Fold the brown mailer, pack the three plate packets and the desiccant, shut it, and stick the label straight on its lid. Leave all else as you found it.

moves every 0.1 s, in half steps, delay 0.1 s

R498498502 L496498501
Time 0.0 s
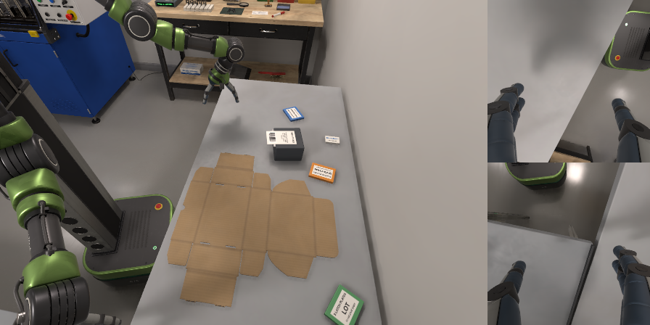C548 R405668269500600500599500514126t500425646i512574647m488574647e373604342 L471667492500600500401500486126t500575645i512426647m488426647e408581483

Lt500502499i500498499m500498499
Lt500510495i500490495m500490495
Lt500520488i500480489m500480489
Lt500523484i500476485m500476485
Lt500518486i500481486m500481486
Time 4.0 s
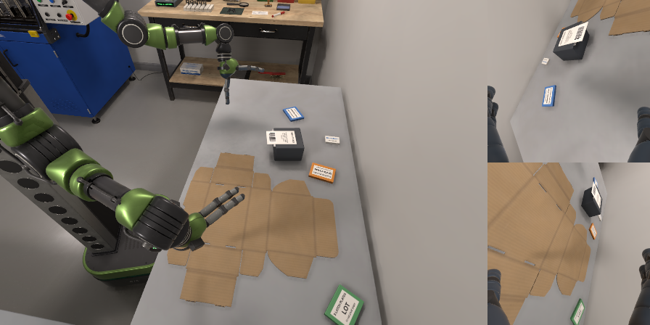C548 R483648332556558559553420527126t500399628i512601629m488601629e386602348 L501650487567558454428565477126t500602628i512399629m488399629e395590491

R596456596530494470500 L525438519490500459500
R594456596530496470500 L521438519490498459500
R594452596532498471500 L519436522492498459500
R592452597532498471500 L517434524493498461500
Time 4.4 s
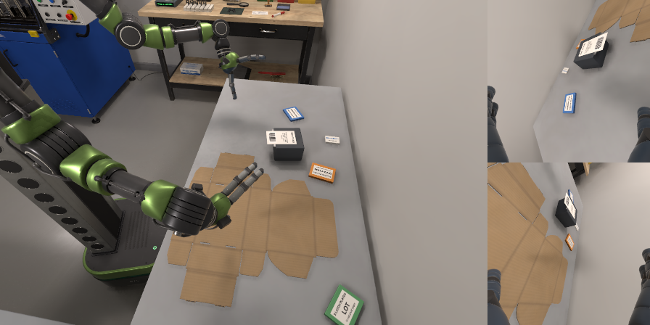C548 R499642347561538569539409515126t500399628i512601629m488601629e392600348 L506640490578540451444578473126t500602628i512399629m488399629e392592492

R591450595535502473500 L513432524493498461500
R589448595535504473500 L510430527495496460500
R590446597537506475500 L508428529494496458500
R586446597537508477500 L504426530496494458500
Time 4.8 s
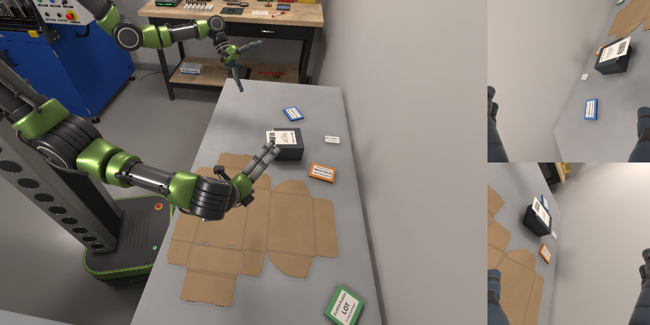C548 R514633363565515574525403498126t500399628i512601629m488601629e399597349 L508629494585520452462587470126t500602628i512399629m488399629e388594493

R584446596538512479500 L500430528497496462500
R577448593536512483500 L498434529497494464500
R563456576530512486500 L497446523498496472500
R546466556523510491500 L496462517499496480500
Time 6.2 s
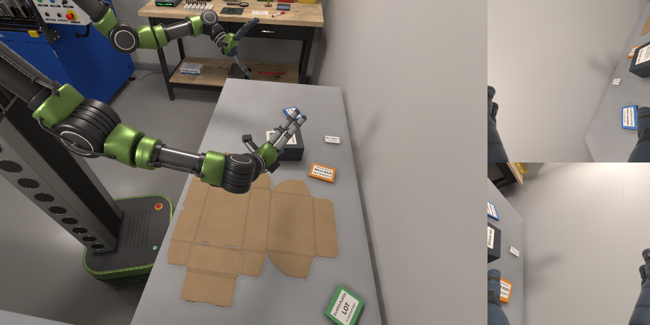C548 R532621383572485568510405469126t500399628i512601629m488601629e411591355 L509614500589495455488594467126t500602628i512399629m488399629e383597494

L496496499
hold
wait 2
B499497496
B495488483
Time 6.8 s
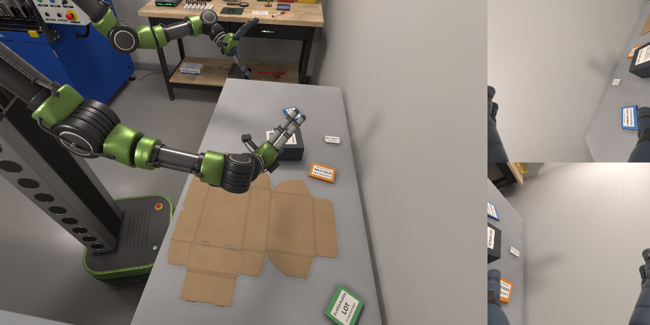C548 R531621383572485568510405469126t500399628i512601629m488601629e410592355 L509613500589495455488594467126t500602628i512399629m488399629e383597493

B489476465
B483464449
B479456438
B477453433
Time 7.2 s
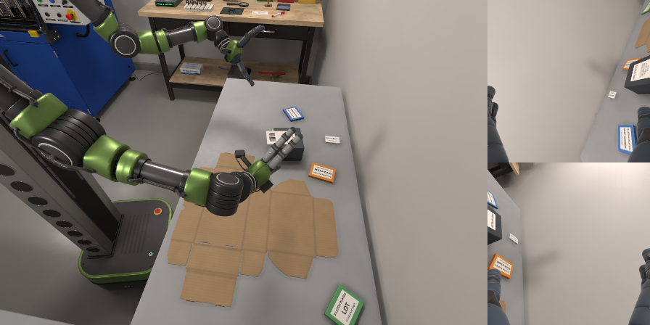C548 R526621360577485562507405469126t500399628i512601629m488601629e402592339 L513614478585495447485593468126t500602628i512399629m488399629e386597480

B478455434
B481461443
B486471457
B492484475
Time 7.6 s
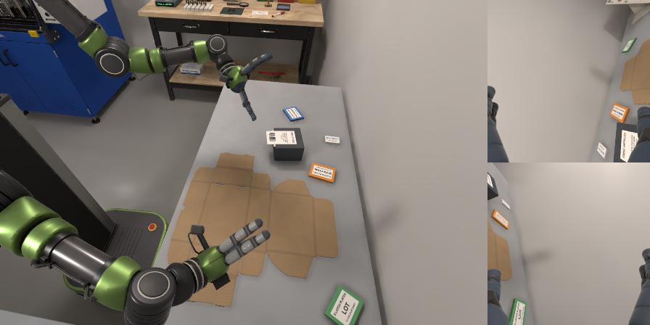C548 R504622302587484547501406467126t500399628i512601629m488601629e380592309 L513613420574496433480594472126t500602628i512399629m488399629e390597449

hold
hold
hold
hold
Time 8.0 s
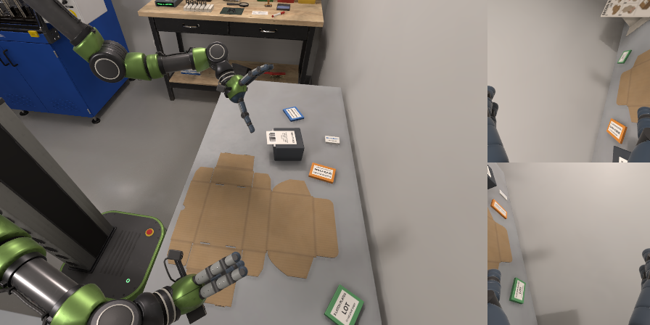C548 R498621293589485543500405468126t500399628i512601629m488601629e374592303 L512613411571495430479594472126t500602628i512399629m488399629e391597443

hold
hold
R494496497
hold
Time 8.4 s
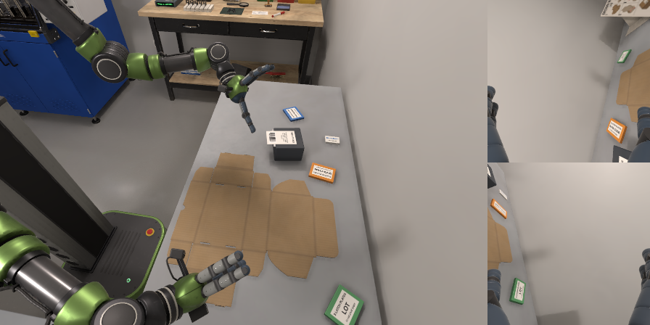C548 R498621292589485543500405468126t500399628i512601629m488601629e374592303 L512613410571495430479594473126t500602628i512399629m488399629e390597443

hold
hold
hold
hold
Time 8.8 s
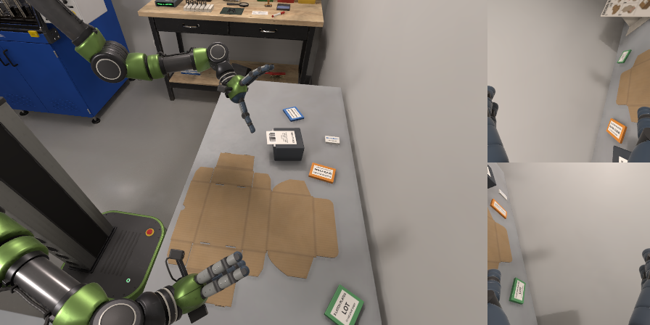C548 R498621292589485543500405468126t500399628i512601629m488601629e374592302 L512613410571495430479594472126t500602628i512399629m488399629e390597443

hold
hold
R498504500e506504497 L498506500e506504499
R498518502e506516497 L498518500e506518499
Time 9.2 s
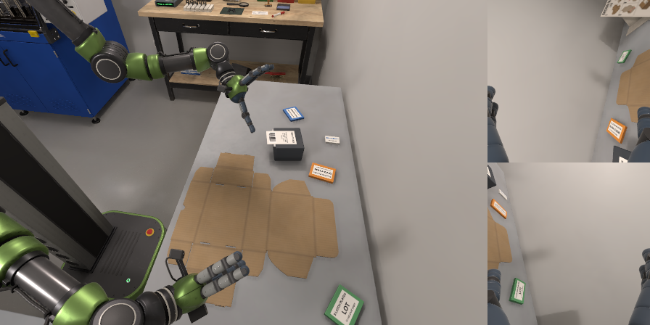C548 R498621292589485543500405468126t500399628i512601629m488601629e374592302 L512613410571495430479594472126t500602628i512399629m488399629e390597443

R498536502e506534497 L498536500e504534499
R498552502e506544497 L498552500e504546499
R498566500e510548497 L498566500e506552501
R498564500e508550497 L498566500e506554501
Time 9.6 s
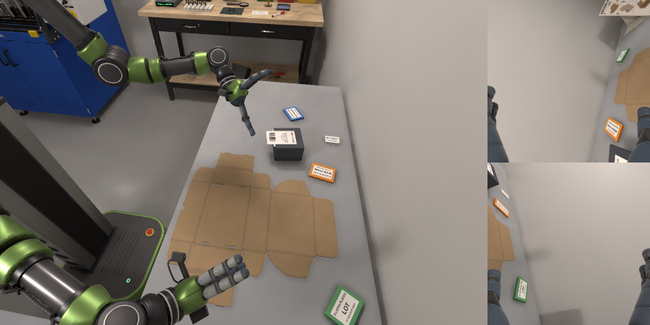C548 R498626292589485543500405468126t500399628i512601629m488601629e374596302 L512618410571495430479594472126t500602628i512399629m488399629e390601443

R498560500e506552497 L498560500e504554501
R498554500e504554497 L498554500e504554499
R496554501e504554497 L496552503e504556499
R496556501e506554497 L496556501e504554499
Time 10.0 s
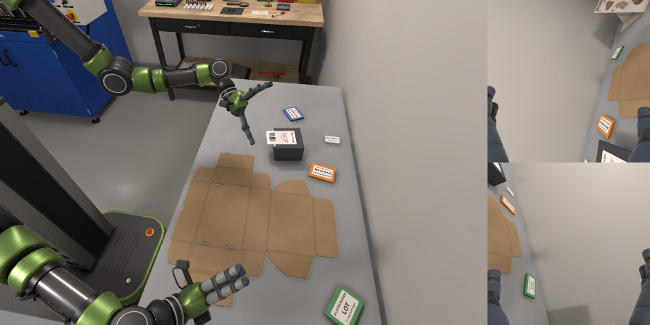C548 R498636292589485543500405468126t500399628i512601629m488601629e375605302 L512628410571495430479594472126t500602628i512399629m488399629e391610443

R496554501e504554497 L496556501e504554499
R498554500e506552497 L498556500e504554499
R498554500e506552497 L498554500e504554499
R498554500e504552497 L498552500e504554499
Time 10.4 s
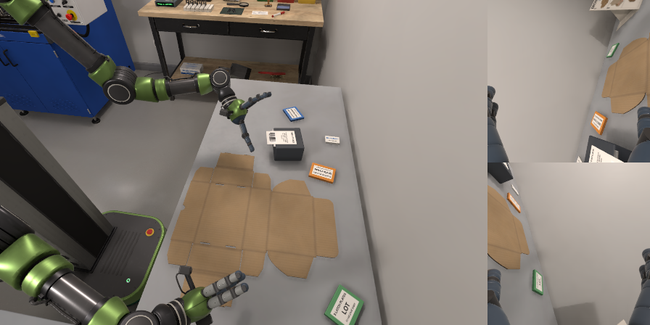C548 R498645292589485543500405468126t500399628i512601629m488601629e375614302 L512637410571495430479594472126t500602628i512399629m488399629e390619443

R498548500e502554500 L498548500e504554499
R498536500e500554500 L498538500e504552499
R498522500
hold
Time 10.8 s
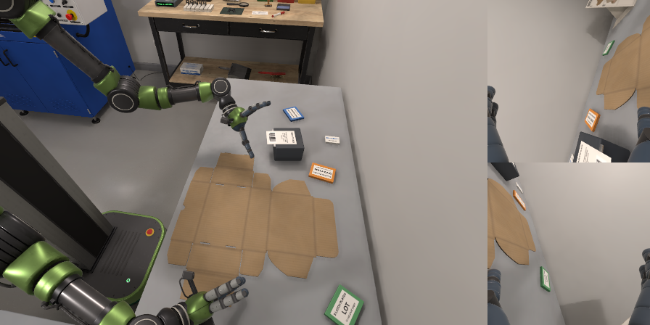C548 R498653292589485543500405468126t500399628i512601629m488601629e374623302 L512646410571495430479594472126t500602628i512399629m488399629e391628443

R496502503
hold
hold
hold
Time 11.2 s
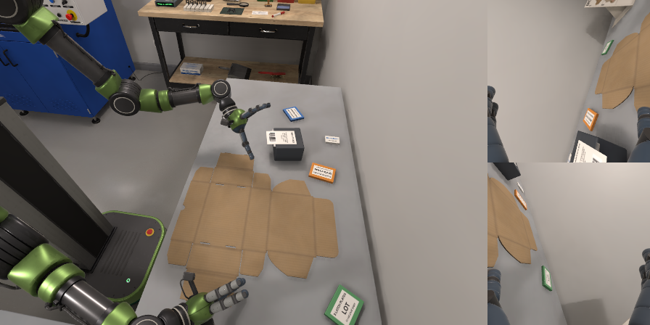C548 R498655292589485543500405468126t500399628i512601629m488601629e374625302 L512647410571495430479594472126t500602628i512399629m488399629e391630443

L503508504499498496500
R500498502 L507516509497498492500
L516530516496496486500
R503498504 L521538521496494482500
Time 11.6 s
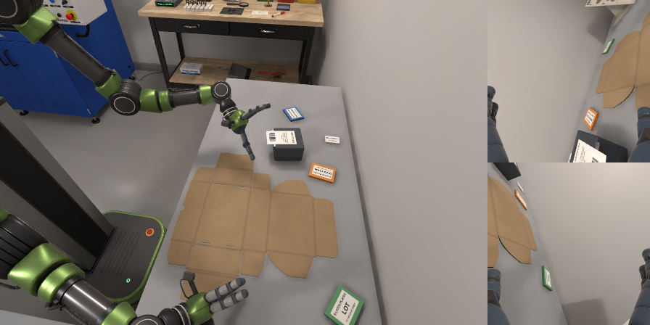C548 R498655292589485543500405468126t500399628i512601629m488601629e374625302 L513648411571493430481594472126t500602628i512399629m488399629e391630443

L519540522496492484500
R503498504 L515536518496492486500
R500498502 L508522513
hold
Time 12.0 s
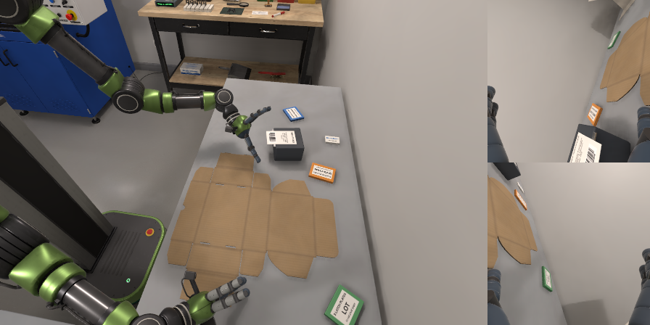C548 R499655293589485543500405468126t500399628i512601629m488601629e375625302 L517654414573485433490594469126t500602628i512399629m488399629e393629444

hold
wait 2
R496506501 L496506499
R496514499 L496514499
R494528499 L496526497
